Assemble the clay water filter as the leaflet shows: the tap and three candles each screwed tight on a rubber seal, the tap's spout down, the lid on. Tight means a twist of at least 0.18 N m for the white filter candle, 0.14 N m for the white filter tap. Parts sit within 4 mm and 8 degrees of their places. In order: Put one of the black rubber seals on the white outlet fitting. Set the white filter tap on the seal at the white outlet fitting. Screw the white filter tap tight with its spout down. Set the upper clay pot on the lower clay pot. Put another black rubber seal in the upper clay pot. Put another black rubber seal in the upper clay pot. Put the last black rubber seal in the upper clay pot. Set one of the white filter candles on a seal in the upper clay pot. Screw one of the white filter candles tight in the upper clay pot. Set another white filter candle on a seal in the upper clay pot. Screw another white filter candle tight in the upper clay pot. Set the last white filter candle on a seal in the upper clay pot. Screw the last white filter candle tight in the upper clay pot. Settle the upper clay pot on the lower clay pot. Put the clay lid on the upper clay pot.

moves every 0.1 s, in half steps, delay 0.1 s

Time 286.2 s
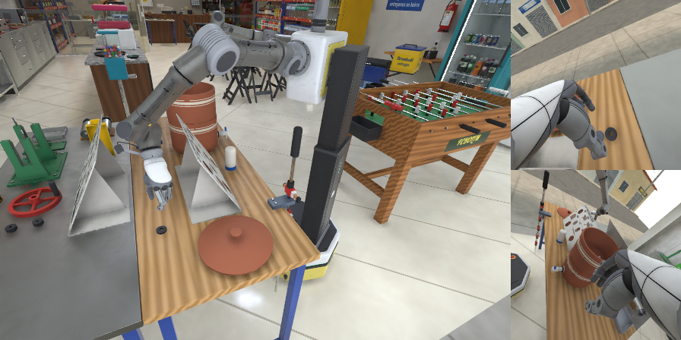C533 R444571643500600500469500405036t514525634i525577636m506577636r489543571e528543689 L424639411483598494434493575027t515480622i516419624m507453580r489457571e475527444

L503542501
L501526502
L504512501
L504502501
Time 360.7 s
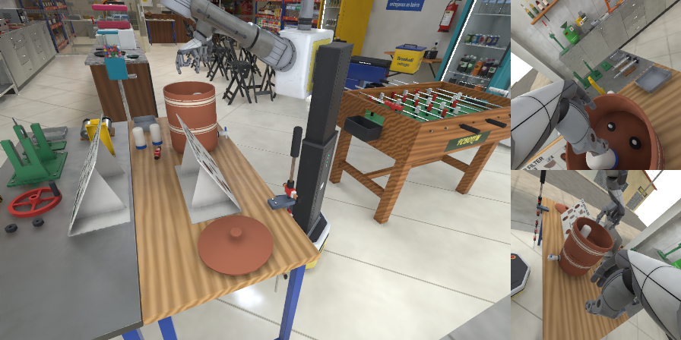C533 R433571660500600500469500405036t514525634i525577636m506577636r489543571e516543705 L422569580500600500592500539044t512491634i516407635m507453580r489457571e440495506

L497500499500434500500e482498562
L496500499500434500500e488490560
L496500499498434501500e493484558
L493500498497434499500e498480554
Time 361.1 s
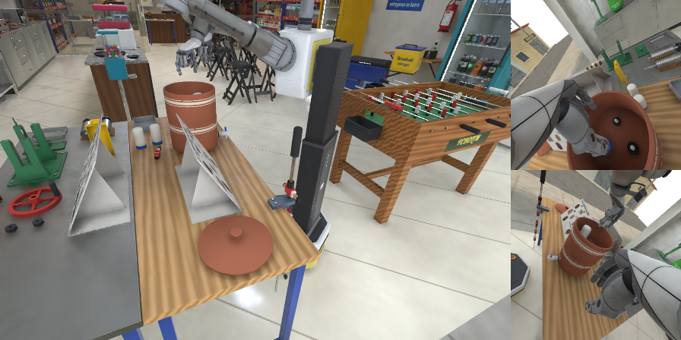C533 R433571660500600500469500405036t514525634i525577636m506577636r489543571e516543705 L421570579501600500562500579045t512491634i516407635m507453580r489457571e436493517

L490498497500434500500
L490498497500434500500
L488502496500434500500
L485502495500434500500
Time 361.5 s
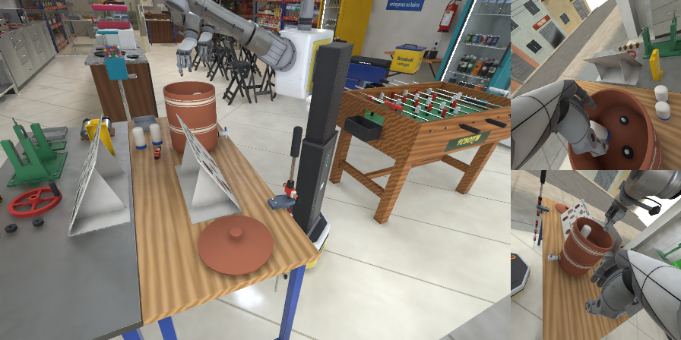C533 R433571660500600500469500405036t514525634i525577636m506577636r489543571e516543706 L418570579501600500515500599045t512491634i516407635m507453580r489457571e435492525

L485502495499434498500
L485502495499436498500
L482502496500436500500
L481502494500434500500
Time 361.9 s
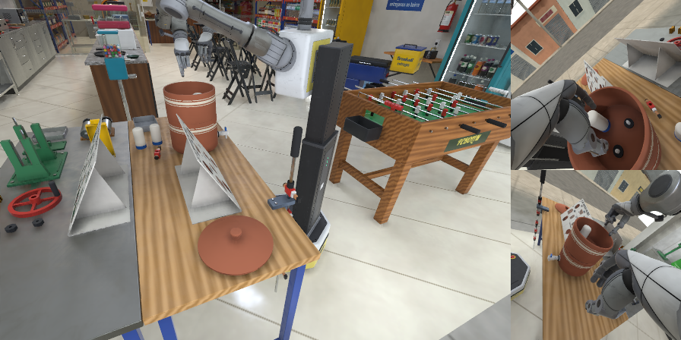C533 R433571660500600500469500405036t514525634i525577636m506577636r489543571e516543706 L414571578501600500466500594045t512491634i516407635m507453580r489457571e433497527

L478502493500434500500
L474502493501434502500e491520499
L471504491501434502500e492520496
L471504491500436500500e492522496
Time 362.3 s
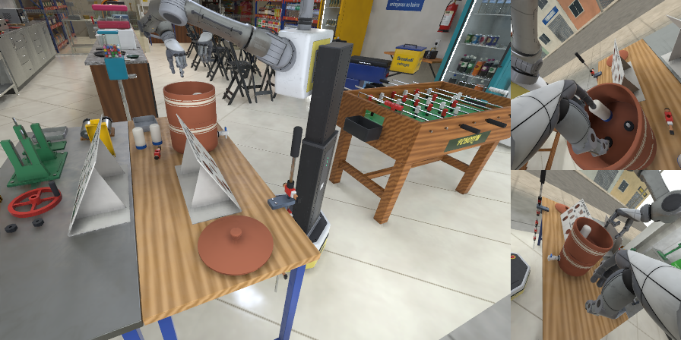C533 R433571660500600500469500405036t514525634i525577636m506577636r489543571e516543706 L408572576501600500424501565045t512491634i516407635m507453580r489457571e431501525

L469504492500436500500
L468504493501434502500
L465504492501434502500
L462504488501434502500
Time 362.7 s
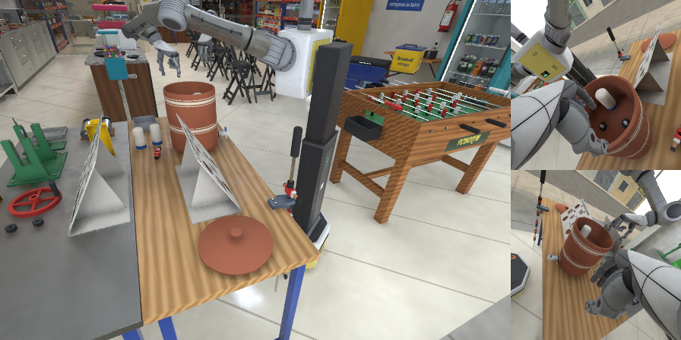C533 R433571660500600500469500405036t514525634i525577636m506577636r489543571e516543706 L400573575501600500402501520045t512491634i516407635m507453580r489457571e430506522

L458504490503434501500
L455506489503436501500
L453506487501436502500
L449506489501434502500
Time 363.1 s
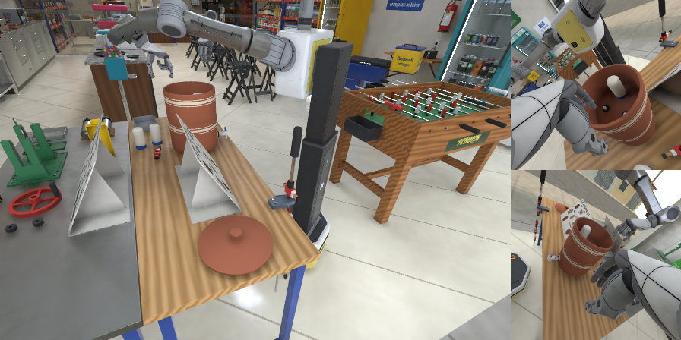C533 R433571660500600500469500405036t514525634i525577636m506577636r489543571e516543706 L390574572501600500404501471045t512491634i516407635m507453580r489457571e429511517

L446510488501434502500e497518491
L444516486501434502500
L442530487501436502500
L442548487501438502500
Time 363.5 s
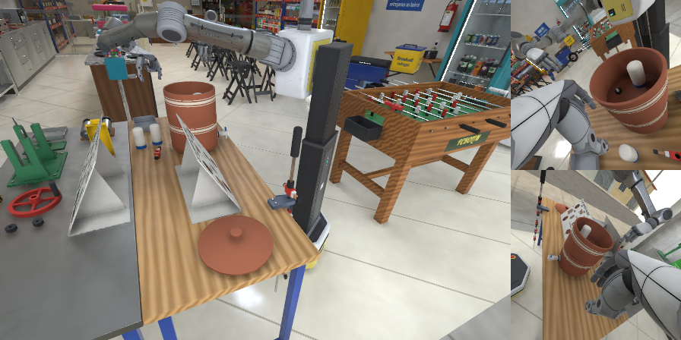C533 R433571660500600500469500405036t514525634i525577636m506577636r489543571e516543706 L377578569501600500430501428045t512491634i516407635m507453580r489457571e429514513

L439568486499440504500
L439582486499442504500
L442592487501444504500
L446596488501446504500
